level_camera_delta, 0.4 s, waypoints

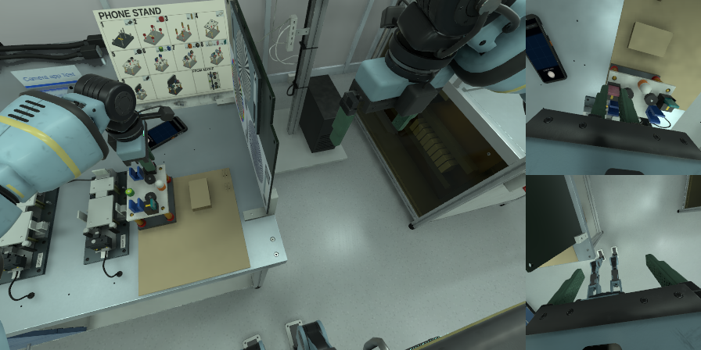R 188 307 267, 0 100 0, 95 0 30, 110. L -264 527 332, 0 100 0, 26 0 -97, 20. Base. Camera 655, 3 87 50, 100 -4 0

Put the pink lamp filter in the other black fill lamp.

R500500500 L500501500500501501494 B500500500
